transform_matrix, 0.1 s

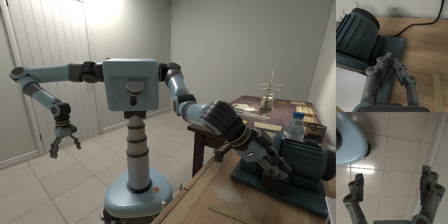R 261 -334 717, 19 6 -98, 81 -57 12, 104. L 721 437 888, 17 75 -64, 85 -44 -29, 0. Camera 1024 101 1153, -95 11 -28, 12 99 1
right matrix: 0.550 0.813 0.190 0.261 0.820 -0.569 0.060 -0.334 0.157 0.123 -0.980 0.717; gripper: 0.104
left matrix: 0.499 0.850 0.169 0.721 0.496 -0.439 0.749 0.437 0.711 -0.290 -0.641 0.888; gripper: 0.000

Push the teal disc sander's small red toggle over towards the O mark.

right matrix: 0.550 0.813 0.190 0.261 0.820 -0.569 0.059 -0.335 0.156 0.124 -0.980 0.717
left matrix: 0.499 0.851 0.167 0.713 0.495 -0.438 0.750 0.446 0.712 -0.291 -0.639 0.889
